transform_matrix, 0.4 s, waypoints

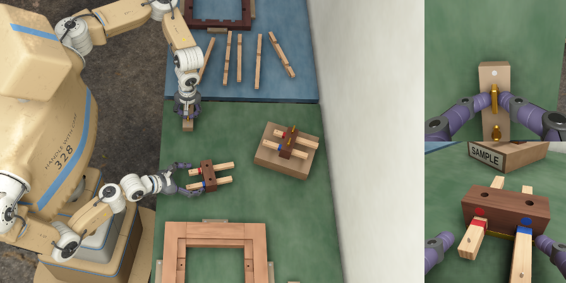R 420 114 32, 71 54 -45, 60 -80 0, 85, tips 0 -52 146, 0 50 147. L 346 341 59, 0 0 -100, -98 -20 0, 5, tips 0 11 146, 0 -11 147. Base. Camera 582 -612 1495, -8 51 -85, 98 20 3
right matrix: 0.362 0.604 0.710 0.420 0.276 -0.797 0.537 0.114 0.891 0.002 -0.455 0.032; gripper: 0.085; thumb: 0.000 -0.052 0.146; index: 0.000 0.050 0.147
left matrix: 0.201 -0.980 -0.004 0.346 -0.980 -0.201 0.000 0.341 -0.001 0.004 -1.000 0.059; gripper: 0.005; thumb: 0.000 0.011 0.146; index: 0.000 -0.011 0.147
base: 0.000 0.000 0.000

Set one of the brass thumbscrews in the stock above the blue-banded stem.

right matrix: 0.360 0.604 0.711 0.421 0.276 -0.797 0.537 0.113 0.891 0.003 -0.454 0.026; gripper: 0.074; thumb: 0.000 -0.047 0.146; index: 0.000 0.042 0.147
left matrix: 0.201 -0.980 -0.004 0.346 -0.980 -0.201 0.000 0.341 -0.001 0.004 -1.000 0.062; gripper: 0.000; thumb: 0.000 0.002 0.141; index: 0.000 0.003 0.140
